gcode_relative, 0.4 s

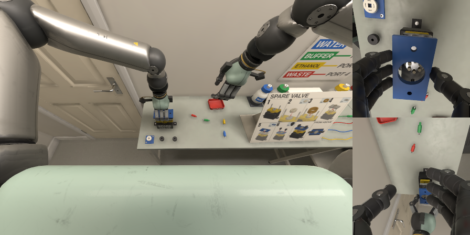R 468 -177 314, 20 24 -95, -98 3 -19, 44, tips 0 -32 145, 23 30 146, 0 30 146, -23 30 146. L 458 70 139, -3 1 -100, 100 1 -3, 50, tips 0 35 145, 23 -33 146, 0 -33 146, -23 -33 146. Base. Head 0 60. Camera 123 -1 679, 50 0 -87, 0 -100 0

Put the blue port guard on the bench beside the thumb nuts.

T1 G91 G1 X-0.3 Y0.1 Z0.1 A0.0 B0.0 C0.0 S44.8
T2 G91 G1 X-66.1 Y-16.3 Z3.0 A0.0 B0.0 C0.0 S35.3
